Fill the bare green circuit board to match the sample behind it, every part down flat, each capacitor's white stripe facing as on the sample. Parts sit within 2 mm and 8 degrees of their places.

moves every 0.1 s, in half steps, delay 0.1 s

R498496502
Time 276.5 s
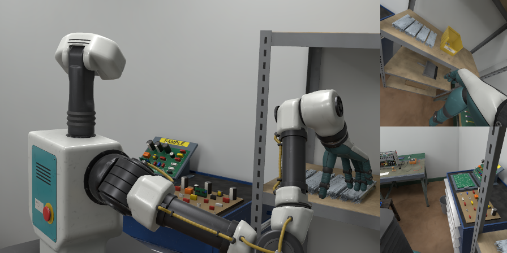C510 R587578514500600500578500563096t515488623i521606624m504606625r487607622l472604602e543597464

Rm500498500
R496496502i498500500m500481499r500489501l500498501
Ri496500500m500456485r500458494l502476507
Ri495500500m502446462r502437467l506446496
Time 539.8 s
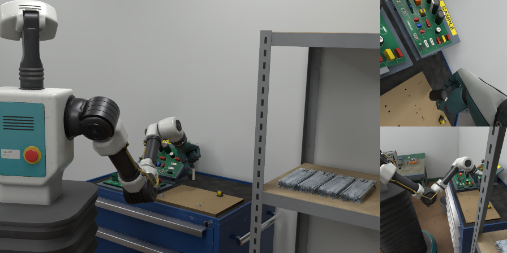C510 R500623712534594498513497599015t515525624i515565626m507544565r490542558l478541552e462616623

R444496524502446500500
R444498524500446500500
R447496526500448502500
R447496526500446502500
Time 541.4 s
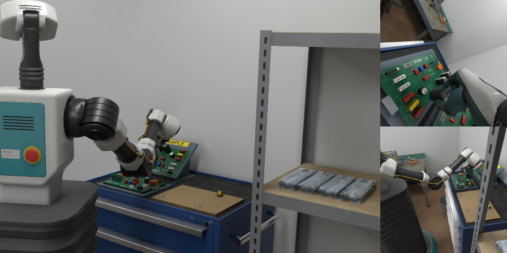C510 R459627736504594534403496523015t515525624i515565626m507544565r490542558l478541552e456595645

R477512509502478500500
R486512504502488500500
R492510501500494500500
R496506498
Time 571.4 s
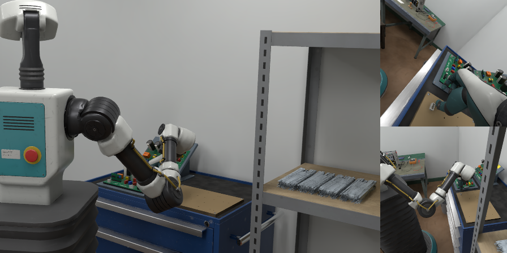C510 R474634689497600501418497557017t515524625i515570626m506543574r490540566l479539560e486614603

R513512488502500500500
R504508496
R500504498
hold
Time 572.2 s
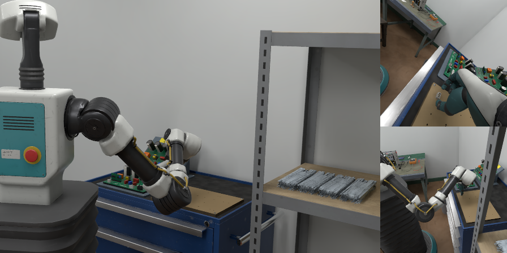C510 R478638687497600502418496557015t515526625i515568626m506543574r490540566l479539560e488614600

R496518498t500505500i500494500
R498504498t500505500i500493500
Rt500505500i501494500
Rt500505500i501493500
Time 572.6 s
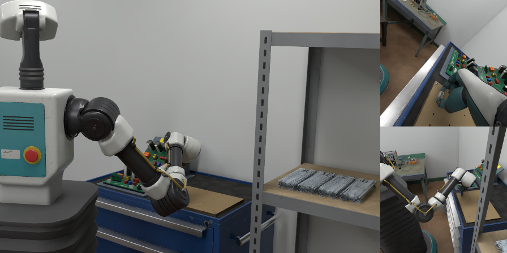C510 R477641687497600502418496557006t515531625i515561626m506544574r490540566l479539560e487614600

Rt500502499i500496499
Rt501506498i501492497m500500499r500500499l500500499
Rt501507498i502491497m500500497r500500497l500500497
hold
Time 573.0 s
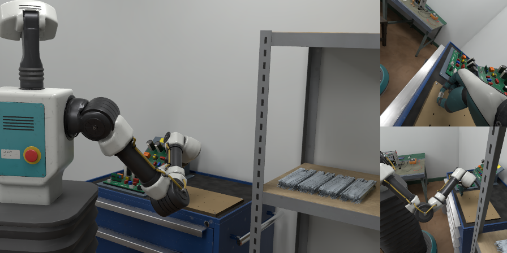C510 R477641687497600502418496557004t515532625i516559626m506544573r490540564l478539558e487614600

Ri501493498m500500497r500500497l501501497
Rm500500497r500500497
R498490500m500500497l500501498
R496482500m500500497r500501498l500500498
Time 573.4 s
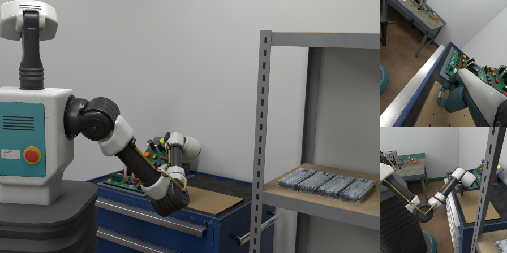C510 R477640687497600502418496557004t515532625i516559626m506544569r491540561l479540555e487614600

R491472505
R481466510m500500497r499501498l500500498
R463468524
R446474536
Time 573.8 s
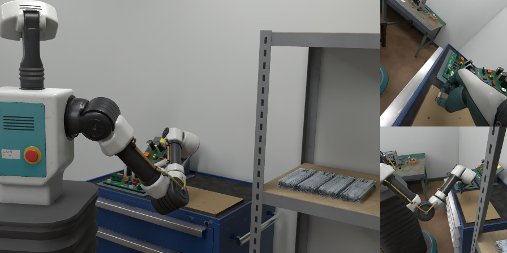C510 R474635690497600503418496557004t515532625i516559626m506544566r490541559l478540553e484615604

R433480546
R423484553
R420490557
R416494558
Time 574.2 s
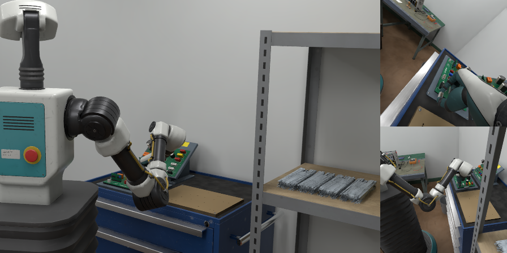C510 R459632701497600502418496557004t515532625i516559626m506544566r490541558l478541553e466617618

R416496556
R416496556
R420498555
R423502553
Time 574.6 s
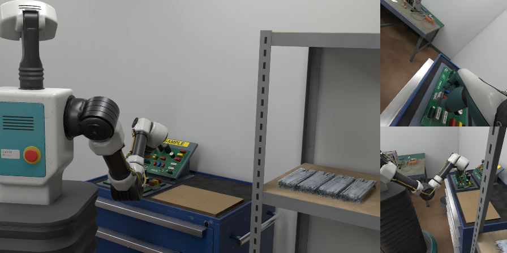C510 R440632714497600502418496557004t515532625i516559626m506544566r490541558l478541553e447614630

R431506546
R440508539
R453510529
R466512522
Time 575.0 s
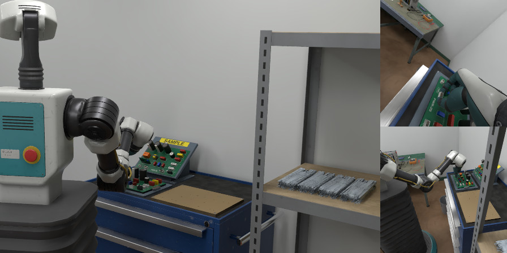C510 R430635722497600502418497557004t515532625i516559626m506544566r490541558l478541553e437609636

R481512510
R492508503
R496506500
hold
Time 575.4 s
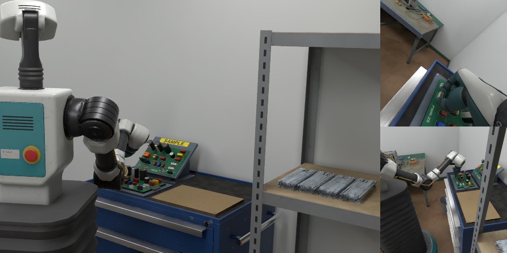C510 R427637724497600502418496557004t515532625i516559626m506544566r490541558l478541553e435609636

hold
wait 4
R498498496500502500500
R496500496502504498500
R496500496502504498500t502508498r500501500
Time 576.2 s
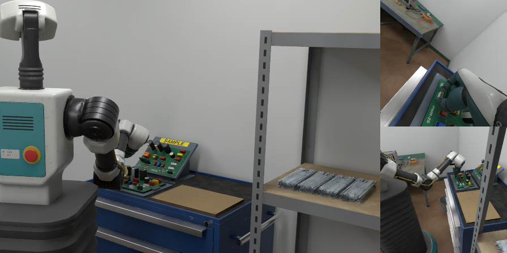C510 R427638723497600502418496558004t515532625i516559626m506544566r490541558l478541553e434609636

R498500498
R500502498
R500502498
R498500498
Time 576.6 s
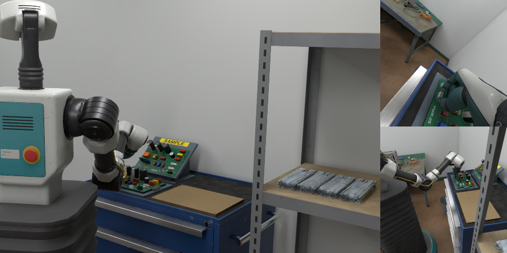C510 R427639723498600503419497559004t516532625i516559626m506544566r490542558l478540553e434610635

hold
hold
hold
R498500498
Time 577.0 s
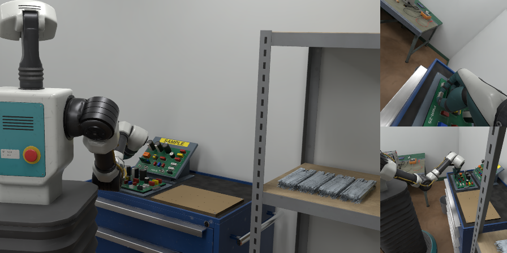C510 R427639724498600503419497559004t516532625i516559626m506544566r490542558l478540553e434610635

R498502498
R498502496
hold
hold
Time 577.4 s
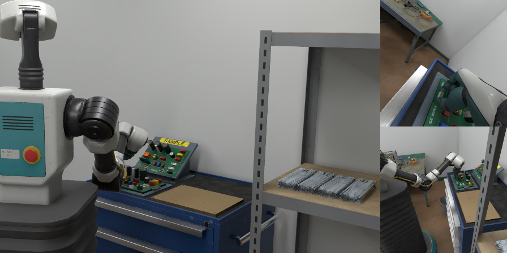C510 R427640723498600503419497559004t516532625i516559626m506544566r490542558l478540553e434610635

hold
R498496498t500504499i500496499
Rt501500500i500499500
Rt500498500i500502500
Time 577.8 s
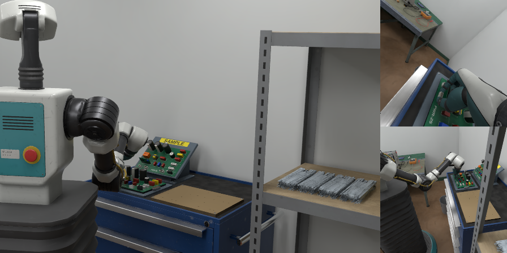C510 R427640723498600503419497559005t516532625i516559626m506544566r490542558l478540553e434610635

R498494498t500496500i500504500
R498490498
R498486498t500499500i499504500m500500501r500500501l500500501
R498482498t500501500i500502500m500501503r500499504
